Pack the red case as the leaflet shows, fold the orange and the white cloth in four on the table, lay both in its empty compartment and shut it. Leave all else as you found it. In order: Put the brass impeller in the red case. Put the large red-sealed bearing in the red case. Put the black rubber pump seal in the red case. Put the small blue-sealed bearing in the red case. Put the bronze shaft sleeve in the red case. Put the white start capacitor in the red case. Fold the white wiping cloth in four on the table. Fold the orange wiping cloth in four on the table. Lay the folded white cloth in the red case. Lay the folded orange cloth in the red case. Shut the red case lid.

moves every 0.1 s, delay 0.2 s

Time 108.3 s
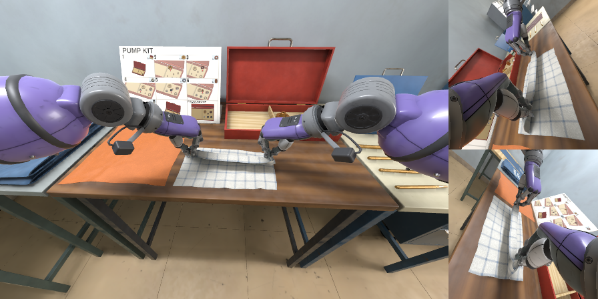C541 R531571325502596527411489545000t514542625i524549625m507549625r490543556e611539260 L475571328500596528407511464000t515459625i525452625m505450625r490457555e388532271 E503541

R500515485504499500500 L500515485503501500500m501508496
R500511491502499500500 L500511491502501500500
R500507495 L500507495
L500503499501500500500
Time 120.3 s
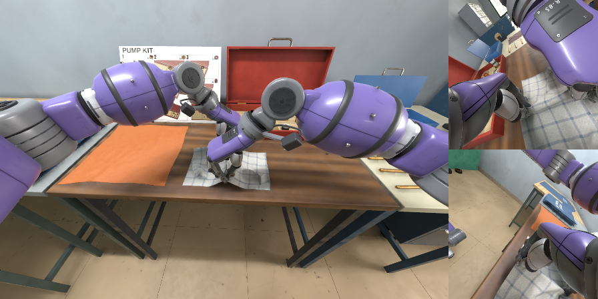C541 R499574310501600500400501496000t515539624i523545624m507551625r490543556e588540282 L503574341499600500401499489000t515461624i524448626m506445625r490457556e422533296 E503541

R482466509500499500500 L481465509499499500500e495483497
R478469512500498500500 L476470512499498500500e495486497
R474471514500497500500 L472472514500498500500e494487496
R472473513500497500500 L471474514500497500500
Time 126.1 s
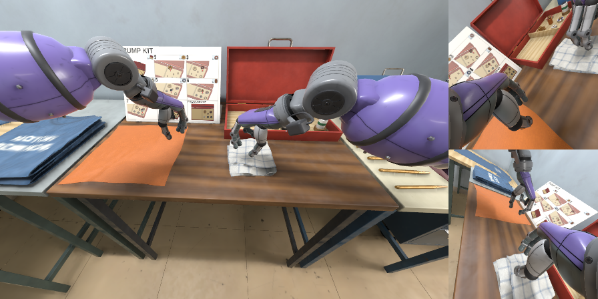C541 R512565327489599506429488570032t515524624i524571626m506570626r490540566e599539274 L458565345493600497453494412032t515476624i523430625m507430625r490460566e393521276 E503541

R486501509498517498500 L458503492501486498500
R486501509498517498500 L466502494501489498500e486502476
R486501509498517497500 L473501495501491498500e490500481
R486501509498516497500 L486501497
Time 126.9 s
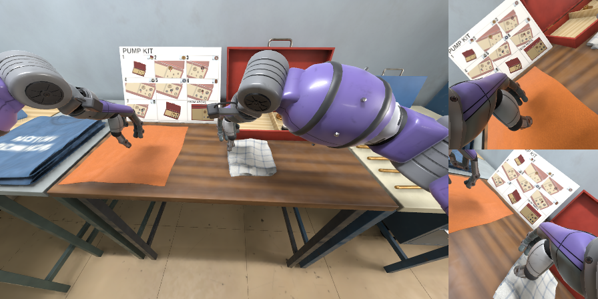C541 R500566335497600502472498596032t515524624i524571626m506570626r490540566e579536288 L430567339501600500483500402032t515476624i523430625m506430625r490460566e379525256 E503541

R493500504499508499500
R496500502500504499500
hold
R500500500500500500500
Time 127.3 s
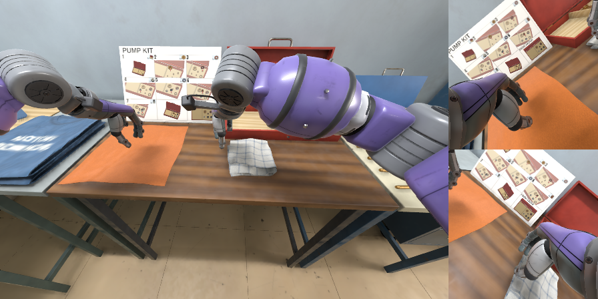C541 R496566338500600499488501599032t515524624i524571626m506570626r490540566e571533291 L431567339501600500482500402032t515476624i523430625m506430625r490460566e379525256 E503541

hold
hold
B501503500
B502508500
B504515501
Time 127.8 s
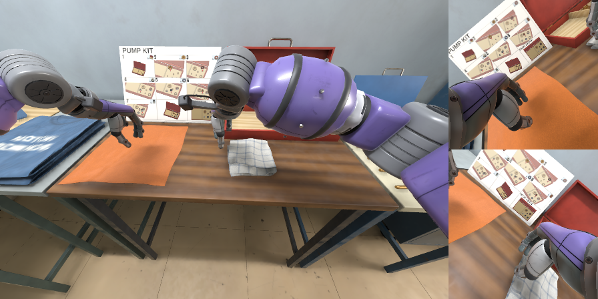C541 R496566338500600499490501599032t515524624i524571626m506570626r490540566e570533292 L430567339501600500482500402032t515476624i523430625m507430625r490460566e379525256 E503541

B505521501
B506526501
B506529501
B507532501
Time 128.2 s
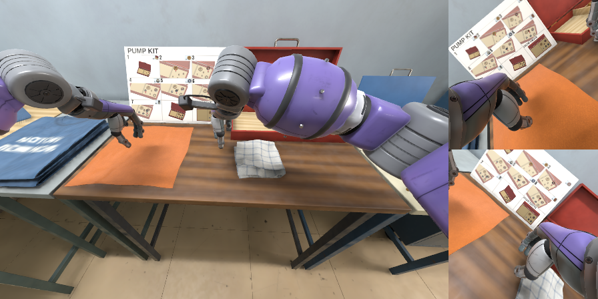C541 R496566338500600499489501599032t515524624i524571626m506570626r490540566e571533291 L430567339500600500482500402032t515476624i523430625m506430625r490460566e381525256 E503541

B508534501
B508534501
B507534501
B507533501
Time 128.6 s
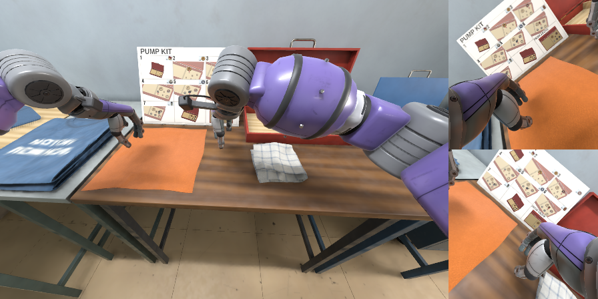C541 R496566338500600499489501599032t515524624i524571626m506570626r490540566e572533291 L431567339501600500482500402032t515476624i523430625m506430625r490460566e381525256 E503541

B507530501
B506527501
B505522501
B504517500
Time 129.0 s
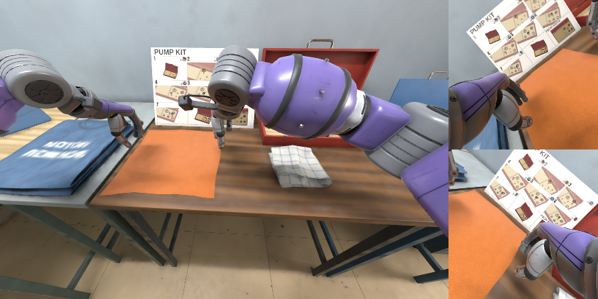C541 R496566338500600499489501599032t515524624i524571626m506570626r490540566e572533291 L431567339501600500482500402032t515476624i523430625m506430625r490460566e381525256 E503541

L501499500 B502511500
hold
hold
hold
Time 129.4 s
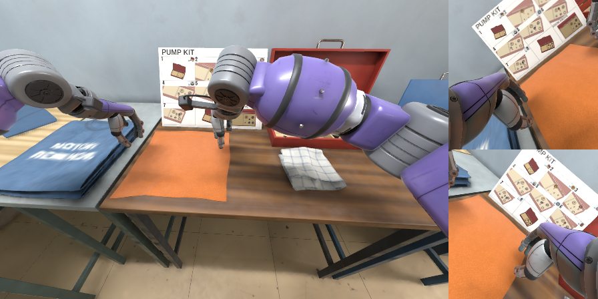C542 R496566338500600499489501599032t515524624i524571626m506570626r490540566e570533291 L431567339501600500482500402032t515476624i523430625m507430625r490460566e380525256 E503541

hold
hold
hold
hold
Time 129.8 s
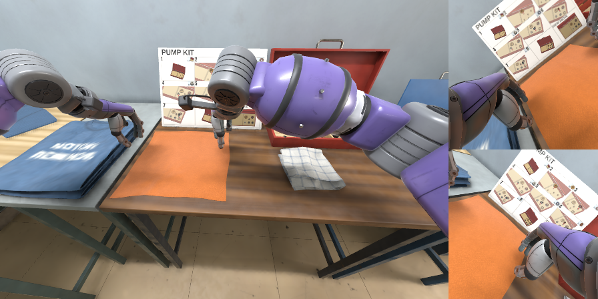C541 R496566338500600499489501599032t515524624i524571626m506570626r490540566e570533291 L431567339501600500482500402032t515476624i523430625m506430625r490460566e379524256 E503541

R503513500 L503512501
R505525500 L506524501
R506530500500501500500 L507529501
R505527500 L505527501
R502522500 L503521500
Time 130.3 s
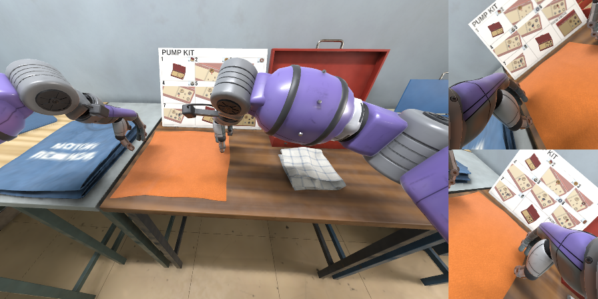C541 R497571338500600499489501599032t515524624i524571626m506570626r490540566e571537291 L432572340501600500483500402032t515476624i523430625m506430625r490460566e380526257 E503541

R501516500 L501515500501501501500
R500508500 L500508500
L500503500500500500500
hold
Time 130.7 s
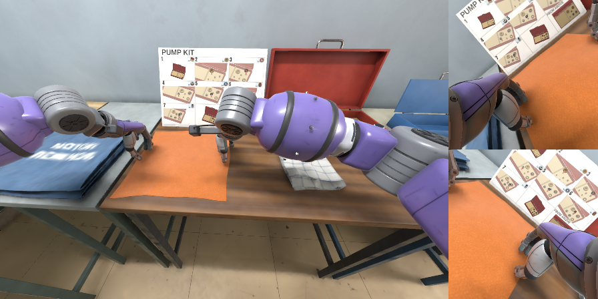C541 R498581338500600499490501600032t515524624i524571626m506570626r490540566e573542290 L433581340500600500482500402032t515476624i523430625m507430625r490460566e380529258 E503541

L500500500
R500501500
R500502500 L500501500
R500503500 L500503500
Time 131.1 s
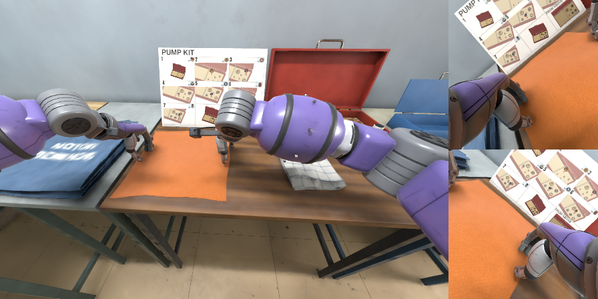C541 R498582338500600499490501600032t515524624i524571626m506570626r490540566e573543289 L433582340500600500482500402032t515476624i523430625m506430625r490460566e380529258 E503541

R500503500 L500504500
R500504500 L500504500
R500504500 L500504500
L500505500
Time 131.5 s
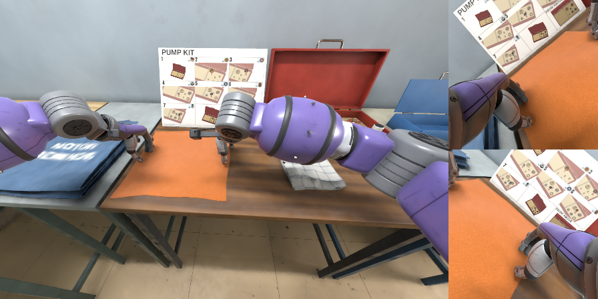C541 R498583338500600499490501600031t515524624i524570626m506570625r490540566e573543289 L433583340500600500482500402032t515476624i523430625m506430625r490460566e380529258 E503541

R500504500
hold
Ri500500499m500501500
Lm500500501
hold
R500504500500500500500t500499500
R500504500501500500500i500500501
Lt501500501i501499501
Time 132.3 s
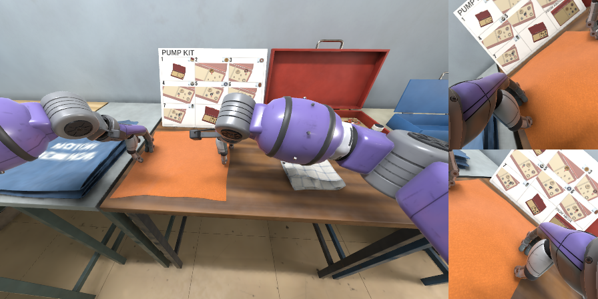C541 R498583338500600500490500600031t515524624i524570625m506570625r490540566e572543290 L433583340500600500482500402032t515477624i523430625m506430625r490460566e380529259 E503541

Rt500503500 Lm500499501
Rt501508499i500498499m500497499r500501498
Rm500496499r500500497
Rt501505499r500500497 Li500499500
Rt500501500m500499500r500500497
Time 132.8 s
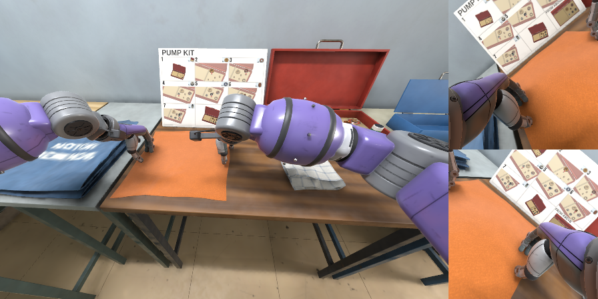C541 R498583338500600501490499600029t515525624i524570625m506570625r490540566e573544290 L433583340500600501482501402032t515476625i524430626m506430626r490460566e380529259 E503541

Rt500499501i500500501m500501501r500500497 Lt501501500i500499499
Rt500500501m500500501r500501498 Lt501496500i500504500m500503500
Rt500506499i500497500m500497500 L500504500t500494500i500506500m500506500
Rt501513496i499493498m500493498r500501498
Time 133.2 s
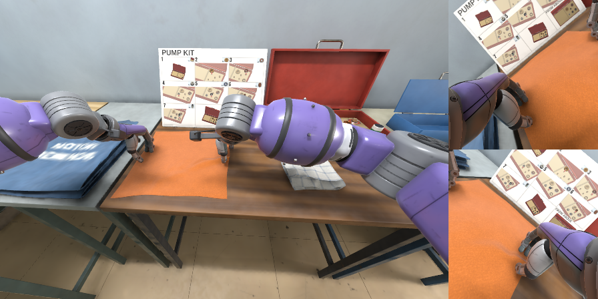C541 R498583338500600501490499600023t515529623i524568625m506567624r490540561e573544290 L433583340500600500482500402032t515476625i524430626m506430626r490460566e380529259 E503541

Rt501514496i499492498m500492498r500501498 L500505500t500493500i500506500m500506500
R500504500t501510497i499494499r500501497 Lt500493500i500506500m500506500
Ri500496500m500497499 Lt501492500i500506500m500506500
R500504500t500503500i500497500m500498500r500501498 L499504500t501498499i500507500m500506500
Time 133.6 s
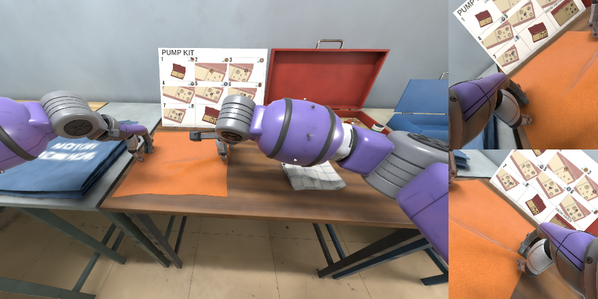C541 R498583338500600501490499600006t516540621i523562624m506561623r490542559e573544289 L433583340500600500482500402022t514473625i524436626m506436626r490460566e380529259 E503541

Rt500503500i500497500m500497500 Li500506500m500506500
Rt500504499i500497499 Li500507499m500506499
Rt500505499i500496500m500496499 Li499507499m500506499
Rt500506498 Li499506499m500506500
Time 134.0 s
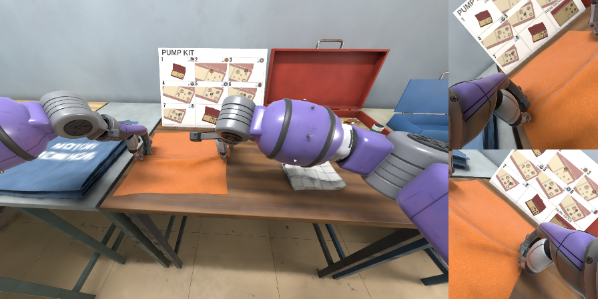C541 R498583338500600501490499600000t517543621i523559623m506558623r490543557e573544289 L433583340500600500482500402012t515470625i524444626m506443626r490460566e380529259 E503541

Ri499496499m500495498r500500499 L500505500i499506499m500505500
Rt500507497i499495498 Lt500497500i500503500m500501500
Lt501490498i499504498m499502498r500500499
Rt500507498i500495499m499495498 Lt502483496i498507497m499505497r500500497
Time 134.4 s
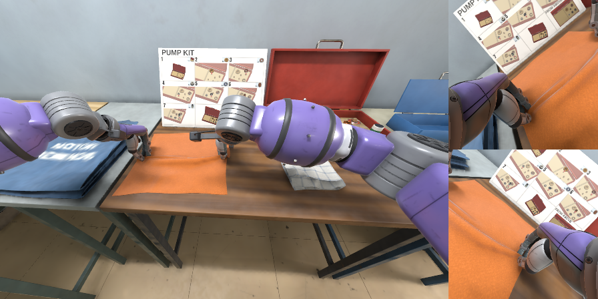C541 R498583338500600501490499600000t517543621i523558624m506558624r490543556e573544289 L433583340500600501482501402006t514471624i524450626m507451625r490460566e380529259 E503541

L499504500t502480494i497507497m499508496
L499504500r500500497
Rt500508497m500494498 Lt503482494i498506498r500500497
Ri499495498 Lt503482494
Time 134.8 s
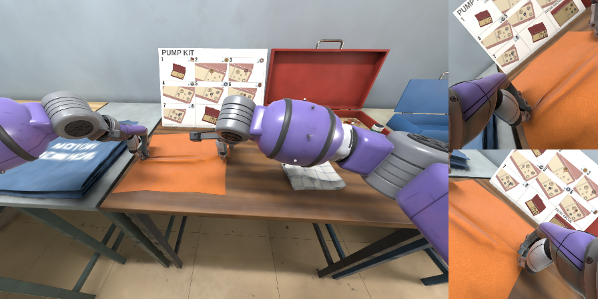C541 R498583338500600501490499600000t517543621i523558624m506558624r490543555e573544289 L434583340500600500482500402000t514466624i523455624m506453624r490460563e380529259 E503541

L500504500r500499497
L500505500r500499497
R499505500
Ri499494499 L500504500m499507497r500499498
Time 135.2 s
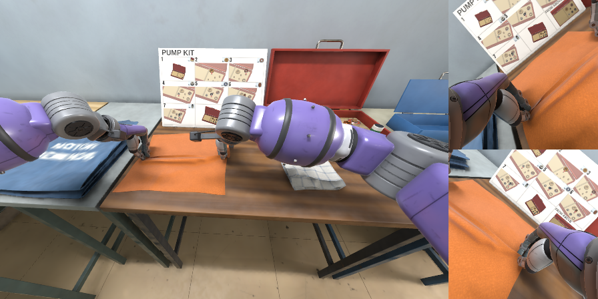C541 R498583338500600501490499600000t517543622i523558624m506558624r490543555e573544289 L434583340500600500482500402000t514465624i523454624m506453624r490459560e380529259 E503541

R499504500 Lr500499498
L501505500
R499505499t500509497m500494498 Lr500499499
hold
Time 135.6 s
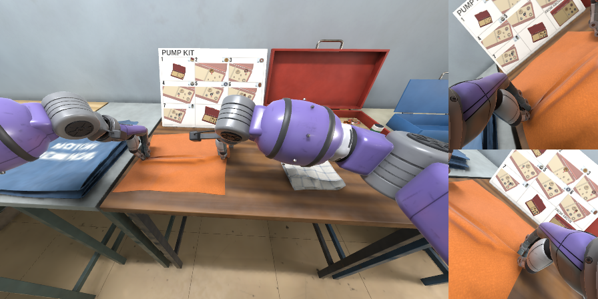C541 R498583338500600501490499600000t517543622i523557625m506557624r490543555e572544290 L434583340500600500482500402000t514465624i523453625m504454624r490458557e380529259 E503541

R499504499i499494498 L500504500
Rt500510496m499494497
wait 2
R499504500t501517492i499490496m499490495
Rt502519492i499489496
Rt502519491m500489495
hold
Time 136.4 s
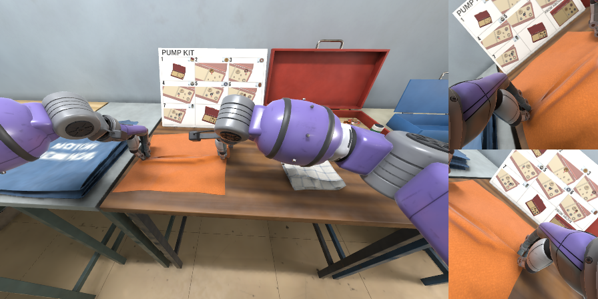C541 R498583338500600501490499600000t516543622i523557625m505556624r490543555e572544290 L434583340500600500482500402000t514465624i523453625m504454624r490457556e380529259 E503541

Rt502519491
Rt501520491
Ri498488496
Rm499489495
R500503500
hold
Rt502521490i497488495m498489494
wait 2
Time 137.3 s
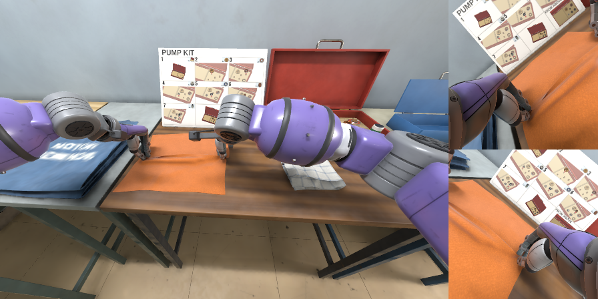C541 R498583338500600501490499600000t517543622i524557625m507556625r490543555e572544290 L434583340500600500482500402000t514465624i523453625m504454624r490457556e380529259 E503541

R500493500 L500494500
R500483500498500499500 L500483500
R500479500 L500479500
R500483500499500500500 L500483500
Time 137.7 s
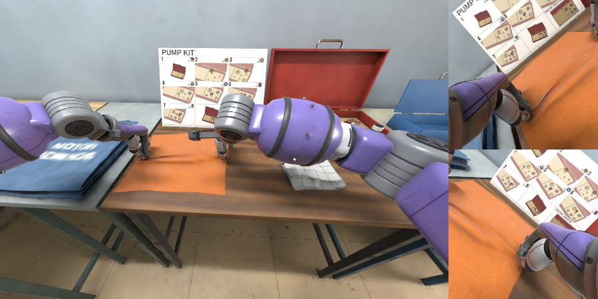C542 R498581338500600500490500600000t516543622i523557625m505555624r490543555e572542290 L434581340500600500482500402000t514464624i523453625m504454624r490457556e380528258 E503541

R500490501 L500490500
hold
L499500500499500500500
hold
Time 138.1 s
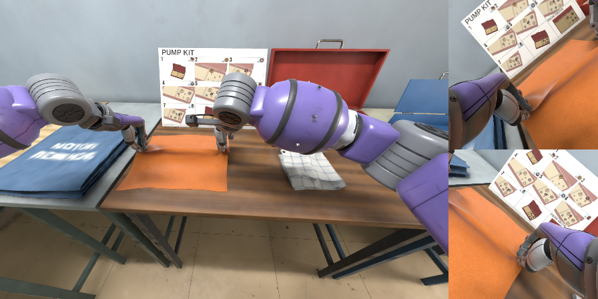C541 R498575338500600499490501600000t516544622i523556625m505554624r490543555e571540290 L434575340500600500482500402000t514464624i523453625m504454624r490457556e380528259 E503541

hold
R500484493 L500484494
R500468485 L500468487
R501462479e502478501 L500462480
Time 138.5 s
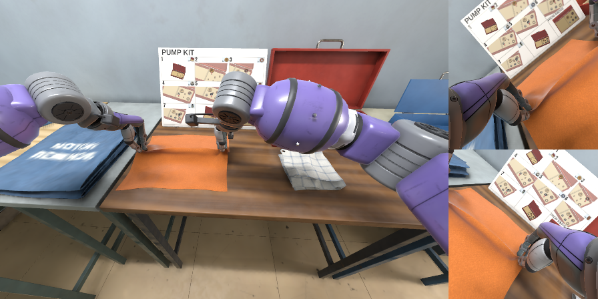C541 R497575338500600499490501600000t516544622i523556625m505554624r490543555e571539290 L434575340500600499482499402000t514464624i523453625m504454624r490457556e380527259 E503541

R500465475e501478501 L500465476
R500470471499501500500e499483501 L499470472
R500473467e502477499 L500473468500501500500
R499474465500501499500e504463497 L500474465
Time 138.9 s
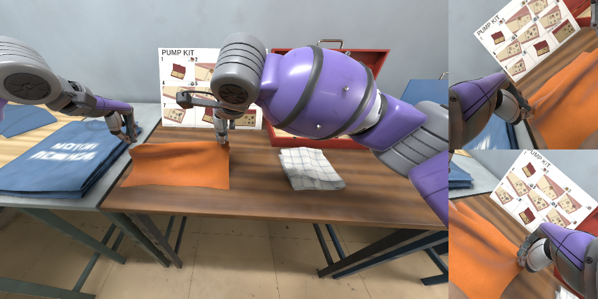C541 R498560330500600499490501600000t515544622i523556625m505554624r490543555e572532291 L434560332500600500482500402000t514460623i523454624m504455624r490457556e378524254 E503541

R499476464e503454494 L500475465499501500500
R499477464499501500500e504451490 L500476466i499504498m501502497e498498491
R500477466e502458488 L501478467499501500500e497498484
R501488471497501500500e500476493 L501491473498501500500t502491497i499503498m501501498r500499499
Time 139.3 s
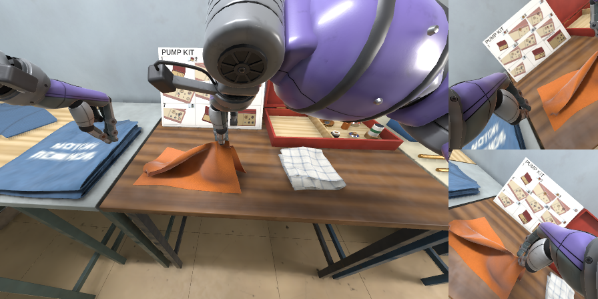C541 R497549314501600500492500600000t515544622i523556625m505554624r490543555e573517289 L433549317500600500481500402000t514460623i523454624m504455624r490457556e375523245 E503541

R500502482496501500500 L501504485496501500500t501501501i499499500m501498501r500499498
R500516503495500500500 L501518505494501500500t500503501i500498500m501498501r500500501
R501526522494500500500 L501526524494501500500i500499500r500502503
R502528533493500500500 L502526534494500500500t501500500i500501500r500502504
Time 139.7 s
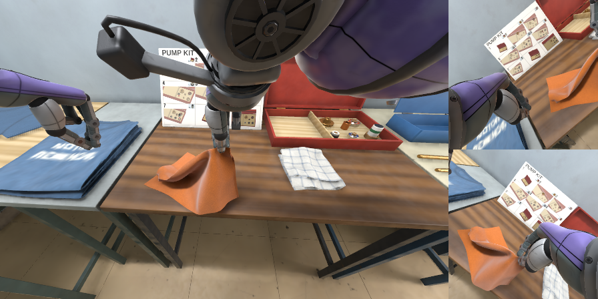C541 R497544302500600497494503600000t515544622i523556625m505554624r490543555e574506287 L434544306500600498480498402000t515460623i524452625m506453624r490456555e374523240 E503541

R502525535494500500500 L502524536494500500500r500501503
R502525536495500501500 L502524536495500500500t501494498i499504499m500503499
R502525536495500501500 L502525535496500501500t501488496i498506497m499506497e511499528
R502527535495500500500 L502527534496500501500t501490497i498505498m499504498r500499498e512498527
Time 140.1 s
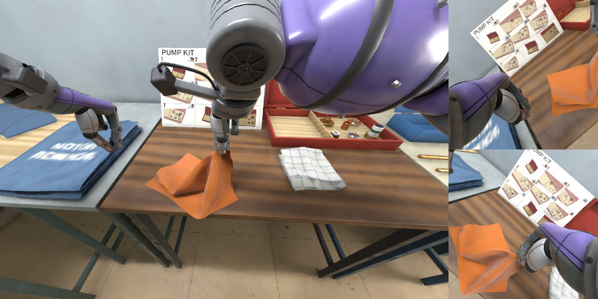C541 R498555314500599487494513599000t516544622i523556625m505554624r490543555e575515289 L435555318500599488479488403000t516462623i524451625m506451624r490458559e377523250 E503541

R502529533496500500500 L501528533496500500500t500501500i499500500m500499500
R502531533497500501500 L501529533496500500500
R502529532497500501500 L502529533497500500500r500501501
R502526530497500500500 L502526531498500500500r500501502
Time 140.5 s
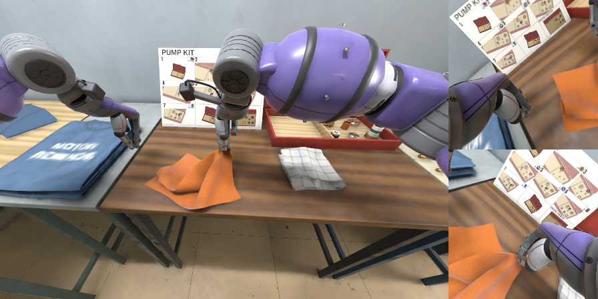C541 R499566329500598479494521598000t516544622i523556625m505554624r490543555e573523290 L435567333499598480479480404000t515460623i523451625m506452624r490457558e382523262 E503541

R502522527498500500500 L501521527498500501500r500501502
R501517522498500501500 L501516522498500501500
R501511515 L501510516r500500501
R500505508500500500500 L500505508
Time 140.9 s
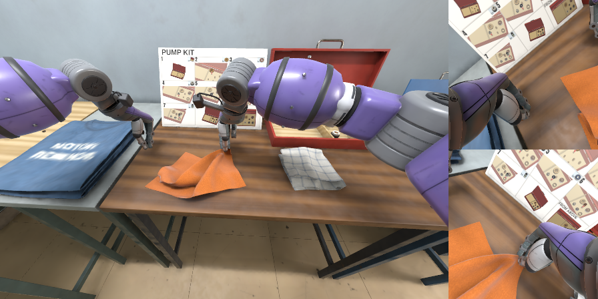C541 R500578342499597474493526596000t516544622i523556625m505554624r490543555e568530292 L436578346499597475479475406000t515462623i523451625m506452624r490458559e390526273 E503541

hold
L500500500500499500500
hold
L500500500500500500500
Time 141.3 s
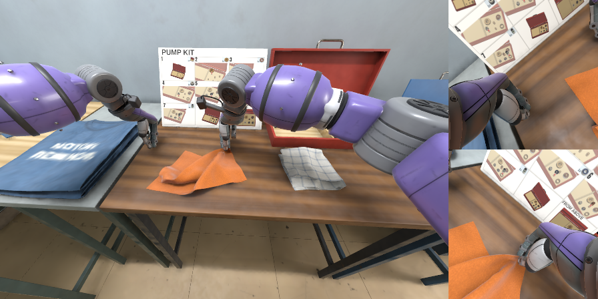C541 R500581346499596473493527596000t516544622i523556625m505554624r490543555e566532293 L436581350498597474479474406000t515462623i523451625m506452624r490458560e392527276 E503541

hold
L501497499
L505483491t500503501i501495501m500495501r500501502
L511471481501501500500t500510501i502487501m500485501r500501504
L517476470505505499500t500514501i501480500m500480501r500501505e487490484
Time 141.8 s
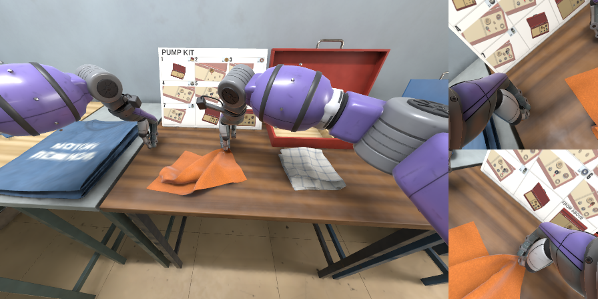C541 R500581346499596473493527596000t516544622i523556625m505554624r490543555e566532293 L436580350499596474479474406000t515462623i523451625m506452624r490458560e392527276 E503541

L522489462508508498500t500512501m500484501r500501504e481495475
L524496457509509498500
L526498456509510498500m500497500
L524501459508509499500i500499500
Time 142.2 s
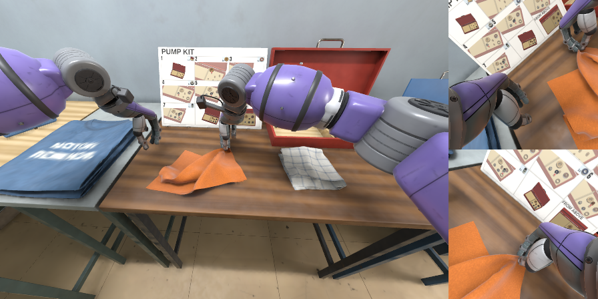C542 R500580346499596473493527596000t516544622i523556625m505554624r490543555e566531293 L443571338498598481473481406027t515474624i524433625m506433625r490460565e387524268 E503541

L521501464507507499500
L516501472505506498500
L512500479503505499500
L507500489
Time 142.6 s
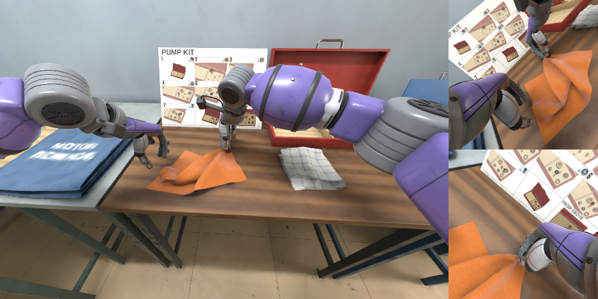C541 R500581346499596473493527596000t516544622i523556625m505554624r490543555e566532293 L453571321498600495461494408032t515477625i524430625m506430625r490460566e381525260 E503541

hold
L500500500500500499500
L500500500
hold
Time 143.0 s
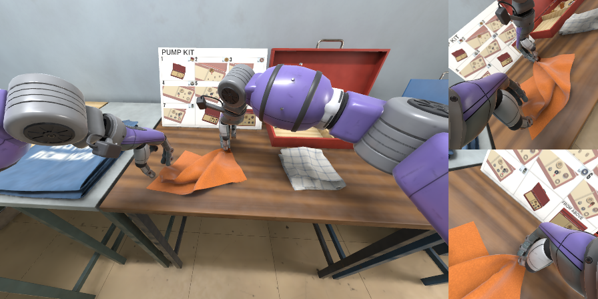C541 R500581346499596473493527596000t516544622i523556625m505554624r490543555e566532293 L457571315498600498457497410033t515477625i524430625m506430625r490460566e380526258 E503541

L500502500
L500510500
L500518500
L500520500499500501500
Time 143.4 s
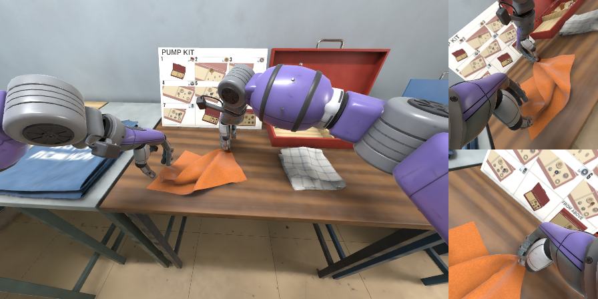C541 R500581346499596473493527596000t516544622i523556625m505554624r490543555e566531293 L457571315499600498457498410033t515477625i524430625m506430625r490460566e380526258 E503541

L500518500
L500514500500500500500
L500510500
L500505500e500498500
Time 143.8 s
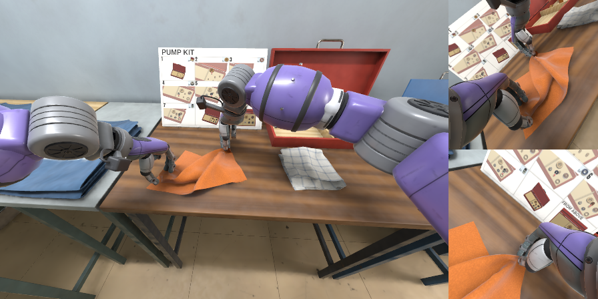C541 R500581346499596473493527596000t516544622i523556625m505554624r490543555e566531293 L457579315498600497457497410033t515477625i524430625m506430625r490460566e380529258 E503541

hold
hold
hold
L500501500
